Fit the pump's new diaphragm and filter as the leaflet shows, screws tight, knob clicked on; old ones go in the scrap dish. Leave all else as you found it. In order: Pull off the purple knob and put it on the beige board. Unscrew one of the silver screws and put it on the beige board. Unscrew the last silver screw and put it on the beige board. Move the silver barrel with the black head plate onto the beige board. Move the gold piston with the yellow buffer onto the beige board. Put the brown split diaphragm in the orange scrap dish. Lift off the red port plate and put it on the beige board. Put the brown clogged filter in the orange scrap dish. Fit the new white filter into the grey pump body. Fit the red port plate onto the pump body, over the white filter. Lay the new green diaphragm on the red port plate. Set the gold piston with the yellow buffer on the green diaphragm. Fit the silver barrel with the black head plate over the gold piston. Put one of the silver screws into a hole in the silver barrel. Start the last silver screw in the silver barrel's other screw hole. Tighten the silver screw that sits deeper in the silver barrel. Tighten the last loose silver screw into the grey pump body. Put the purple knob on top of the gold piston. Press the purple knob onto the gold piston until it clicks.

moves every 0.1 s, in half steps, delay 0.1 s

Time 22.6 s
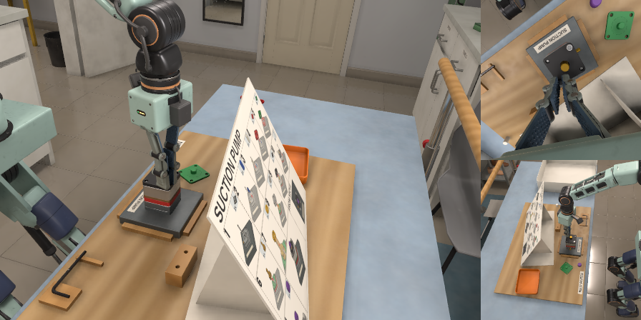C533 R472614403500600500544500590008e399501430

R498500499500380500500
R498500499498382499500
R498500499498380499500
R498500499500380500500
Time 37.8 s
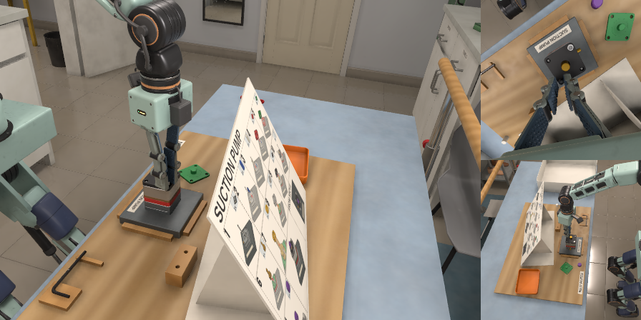C533 R471614403500600501562499579014e399501430

R500500500502618501500
R500500500501618503500
R500500500501620503500
R500500500500620500500
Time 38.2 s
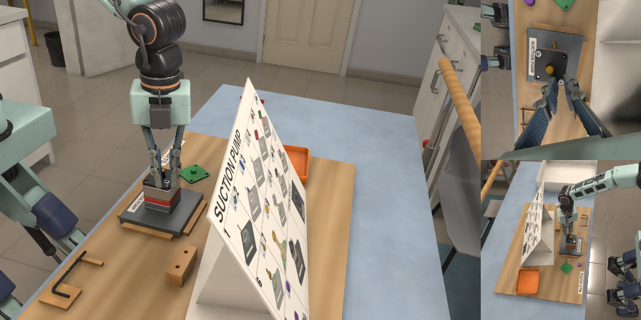C533 R471613403500600500600500501014e401502434

R500500500500620500500
R500500500500618500500
R501500498502618501500
R500500500502618501500
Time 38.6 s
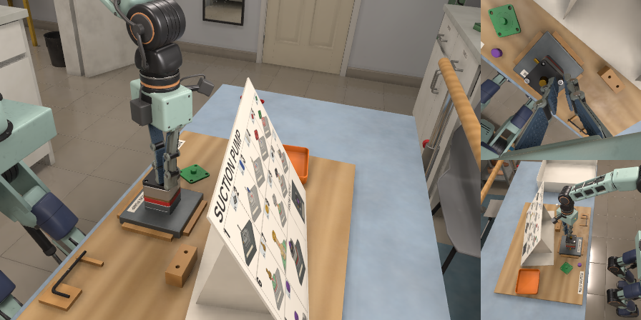C533 R471613403500600500563500422014e402502438

R500500500499610502500
R500500500499568502500e503502507
R500500500500526500500
hold
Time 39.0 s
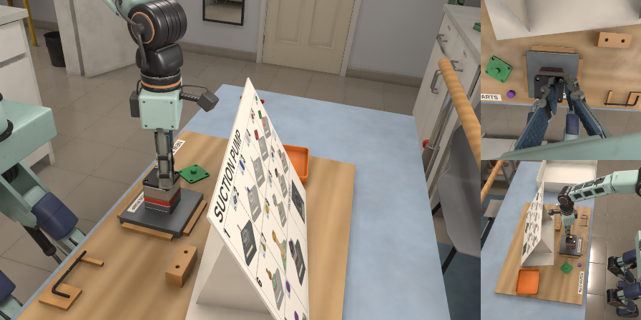C533 R471613403500600500503500400014e404503442

hold
R500500500500482500486
R500500500500460500500
R500500500500426500500
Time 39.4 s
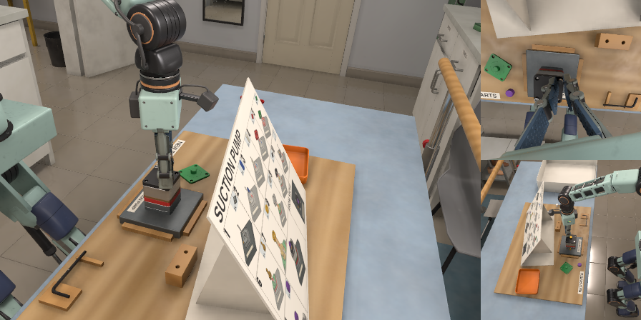C533 R471613403500600500512500401010e403503441

R501500498498396499500
R501500498498384499500
R501500498500382500500
R501500498501380498500
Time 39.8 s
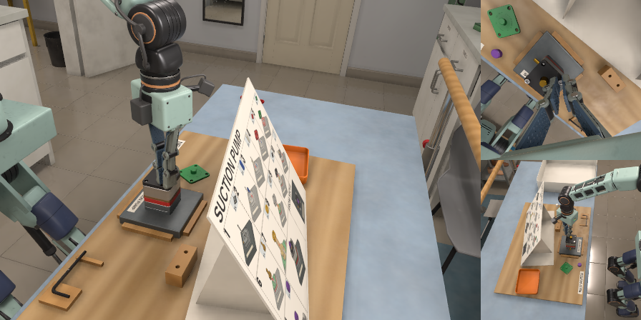C533 R471613403500600500577500437008e402502438

R500500500501380498500
R500500500498382499500
R500500500498382499500
R500500500501382498500
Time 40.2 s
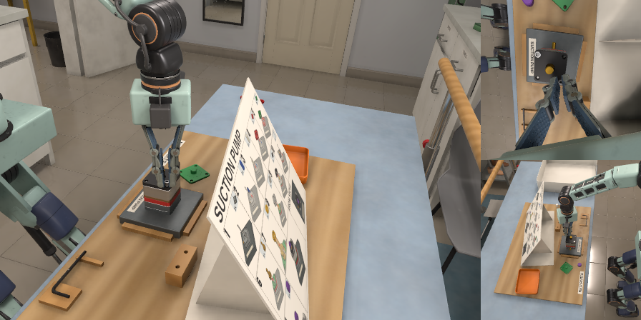C533 R471613403500600500598500521008e400502434

R498500499500380500500
R498500499498380499500
R498500499498378499500
R498500499500380500500
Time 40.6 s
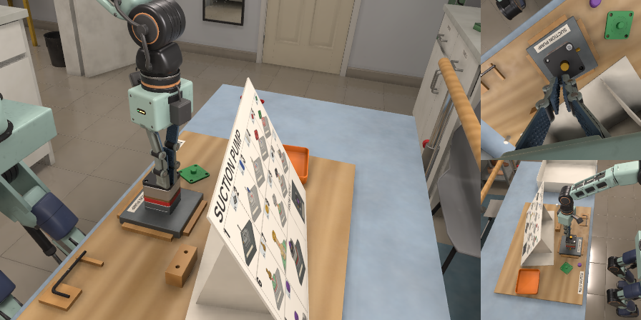C533 R472613403500600500544500590008e399501430

R498500499500382500500
R498500499500382500500
R498498499498382499500
R498498499498380499500
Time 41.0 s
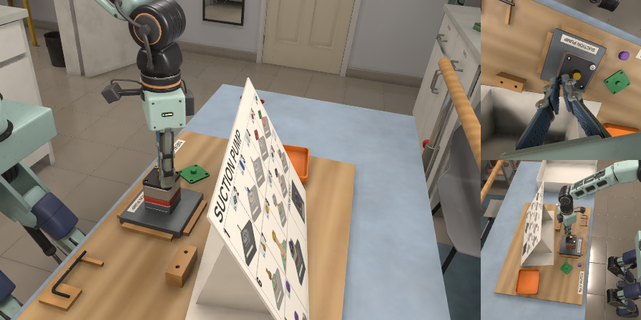C533 R472613403500600500457499590008e398502426

R498498499498380499500
R498496499500380500500
R498496499500382500500
R498498499498382499500
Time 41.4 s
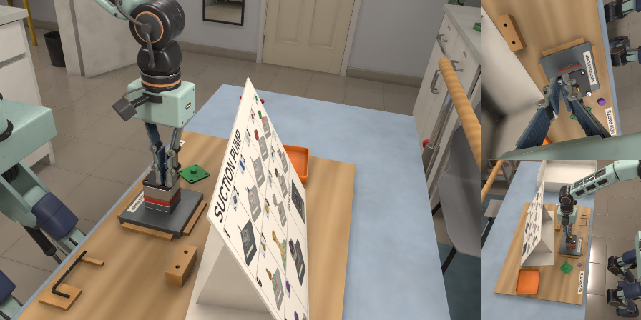C533 R471613403499600500402499522008e396502422

R500498500499382497500
R500498500501380498500
R500500500500390500500
R500500500500430500500
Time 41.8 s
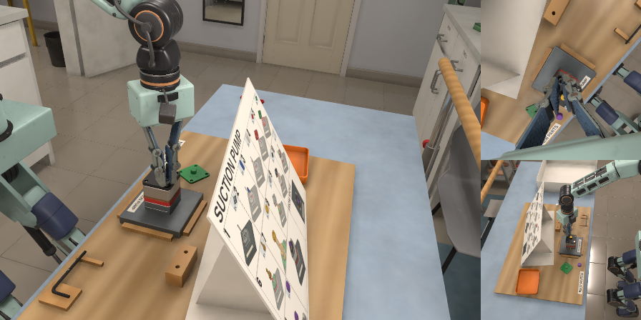C533 R471612403500600500421500438008e395502418

hold
R500500500500496500500
hold
R500498500
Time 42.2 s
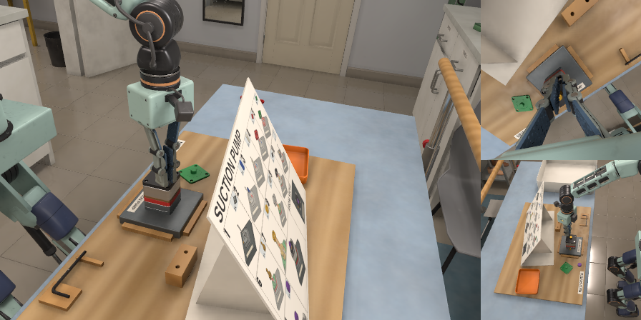C533 R471612403500600500436500423008e394503416

R500486500
R500472500
R502460501
R502456501
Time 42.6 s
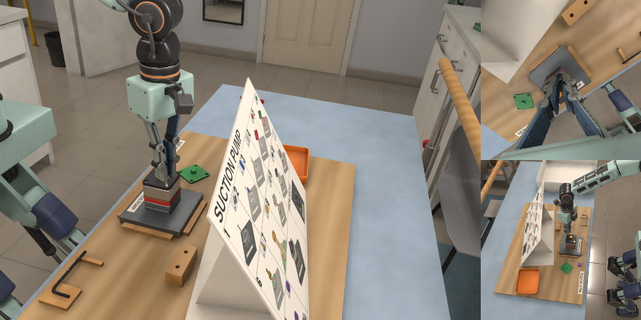C533 R471608403500600500436500424008e393502417

R500452500
R501452496500504500500
R505460479500528500500
R511476459500558500500
